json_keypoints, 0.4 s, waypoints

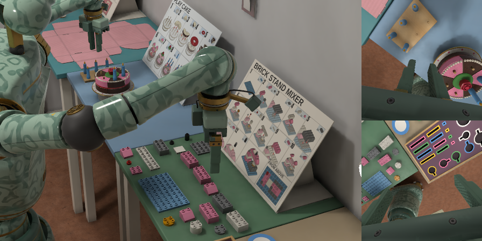R 603 -356 339, 0 0 -100, 0 -100 0, 110. L 279 649 149, 1 -2 -100, 76 -65 2, 23. Base. Camera 461 -1454 1081, 6 86 -51, 100 -6 1
{"right": {"points": [603.5, -355.8, 458.6, 603.6, -290.7, 338.7, 603.4, -420.7, 338.6]}, "left": {"points": [278.0, 651.0, 269.3, 295.5, 635.2, 149.7, 262.4, 663.2, 149.0]}, "base": [0.0, 0.0, 0.000]}

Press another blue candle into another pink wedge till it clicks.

{"right": {"points": [603.6, -355.6, 458.7, 603.7, -290.6, 338.7, 603.5, -420.6, 338.6]}, "left": {"points": [225.6, 712.4, 202.9, 242.9, 697.2, 83.2, 209.7, 725.2, 82.7]}, "base": [0.2, 0.0, 0.000]}
